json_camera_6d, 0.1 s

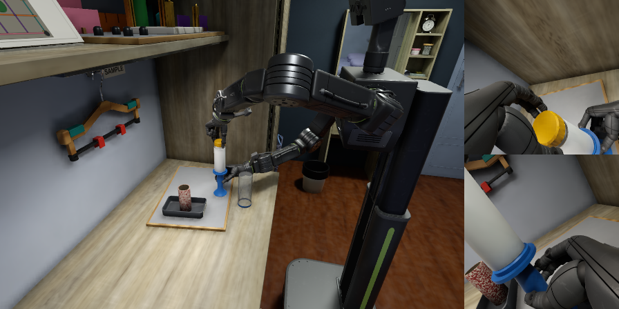R -47 101 1038, -60 57 -56, -78 -28 55, 18, tips 13 21 105, 21 52 105, 6 52 105, -9 36 47, -18 35 43. L -47 -47 956, -1 90 44, 46 39 -80, 48, tips 13 -9 105, 20 -70 105, 5 -70 105, -8 -34 52, -19 -34 46. Base. Camera 634, 1 -89 -45
{"right": {"position": [-0.047, 0.101, 1.038], "rotation": [-0.157, -0.770, -0.618, -0.784, -0.284, 0.552], "gripper": 0.018, "thumb": [0.013, 0.021, 0.105], "index": [0.021, 0.052, 0.105], "middle": [0.006, 0.052, 0.105], "ring": [-0.009, 0.036, 0.047], "little": [-0.018, 0.035, 0.043]}, "left": {"position": [-0.047, -0.047, 0.956], "rotation": [0.887, -0.197, 0.418, 0.462, 0.389, -0.797], "gripper": 0.048, "thumb": [0.013, -0.009, 0.105], "index": [0.020, -0.070, 0.105], "middle": [0.005, -0.070, 0.105], "ring": [-0.008, -0.034, 0.052], "little": [-0.019, -0.034, 0.046]}, "base": [0.000, 0.000, 0.000]}

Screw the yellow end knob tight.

{"right": {"position": [-0.048, 0.102, 1.039], "rotation": [-0.155, -0.770, -0.619, -0.783, -0.286, 0.552], "gripper": 0.003, "thumb": [0.010, 0.050, 0.094], "index": [0.018, 0.038, 0.100], "middle": [0.005, 0.040, 0.099], "ring": [-0.009, 0.036, 0.047], "little": [-0.018, 0.035, 0.042]}, "left": {"position": [-0.047, -0.047, 0.957], "rotation": [0.594, -0.358, 0.720, 0.804, 0.265, -0.532], "gripper": 0.048, "thumb": [0.013, -0.009, 0.105], "index": [0.020, -0.070, 0.105], "middle": [0.005, -0.070, 0.105], "ring": [-0.008, -0.034, 0.056], "little": [-0.017, -0.032, 0.049]}, "base": [0.000, 0.000, 0.000]}
